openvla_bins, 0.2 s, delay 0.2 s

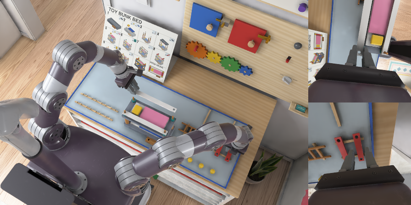R 379 235 1473, 1 43 90, 88 42 -21, 33. L -93 -60 1424, 35 55 76, -47 80 -37, 20. Base. Camera 2188, -1 -43 -90

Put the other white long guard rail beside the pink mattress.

128 128 128 128 128 128 88 127 131 129 128 128 128 26 128 128 128
